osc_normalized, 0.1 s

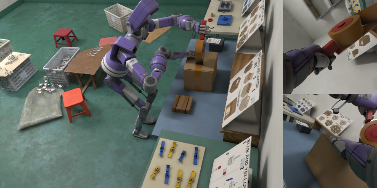R 455 7 153, 30 17 -94, 82 45 34, 30, tips 55 104 74, 27 143 97, 4 154 102, -18 145 97. L 646 41 418, 98 -18 6, 19 91 -37, 0, tips 45 -74 96, 19 -35 104, 7 -32 73, -9 -27 73. Base. Camera 844 -1533 1326, -34 66 -67, 93 34 -14

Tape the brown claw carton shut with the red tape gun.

[-0.003, 0.004, -0.004, 0.000, 0.000, 0.000, 0.38, 0.000, 0.000, 0.000, 0.000, 0.000, 0.000, 0.000, 0.000, 0.000, 0.000, 0.000, 0.000, -0.002, 0.059, -0.012, -0.033, 0.000, 0.003, 1.00, 0.000, 0.000, 0.000, 0.000, 0.000, 0.000, 0.000, 0.000, 0.000, 0.000, 0.000, 0.000, 0.000, 0.000, 0.000]
